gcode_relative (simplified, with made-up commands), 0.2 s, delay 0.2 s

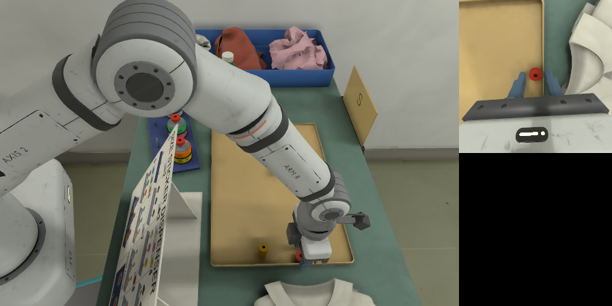R 629 -150 28, 0 0 -100, -25 -97 0, 37. Base. Camera 365 -398 720, 22 62 -75, 95 -32 1

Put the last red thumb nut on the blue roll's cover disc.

G91 G1 X0.3 Y0.0 Z-1.2 A0.0 B0.0 C0.0 S34.5
